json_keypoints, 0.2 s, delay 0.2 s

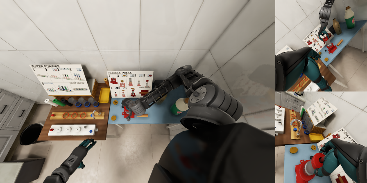R 372 -203 202, 0 1 -100, 97 -26 0, 51, tips 14 12 124, 24 77 125, 6 78 125, -10 42 56. L 385 147 312, 1 0 -100, -24 97 0, 96, tips 15 12 123, 21 -106 124, 4 -106 125, -13 -107 122. Base. Head -60 63. Camera 191 -55 917, 23 -39 -89, -87 -50 0
{"right": {"points": [371.8, -203.7, 322.3, 338.2, -193.6, 202.2, 406.3, -211.8, 202.3], "thumb": [14.3, 12.0, 124.4], "index": [23.8, 77.4, 125.2], "middle": [5.7, 77.7, 124.8], "ring": [-9.8, 42.4, 56.2]}, "left": {"points": [384.8, 146.1, 432.0, 371.6, 202.9, 312.2, 399.3, 90.3, 311.9], "thumb": [15.0, 12.0, 123.1], "index": [21.1, -105.7, 124.2], "middle": [4.0, -106.2, 125.3], "ring": [-12.6, -106.9, 121.5]}, "base": [0.0, 0.0, 0.000], "head": [-1.047, 1.101]}

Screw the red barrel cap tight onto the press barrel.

{"right": {"points": [372.6, -202.8, 321.4, 335.9, -192.2, 201.6, 408.0, -213.2, 201.2], "thumb": [14.3, 8.8, 124.5], "index": [23.9, 80.9, 125.3], "middle": [5.5, 81.2, 125.1], "ring": [-9.8, 41.6, 56.1]}, "left": {"points": [384.6, 146.2, 431.8, 371.4, 203.0, 312.0, 399.1, 90.3, 311.7]}, "base": [-0.1, 0.1, 0.000], "head": [-1.045, 1.101]}
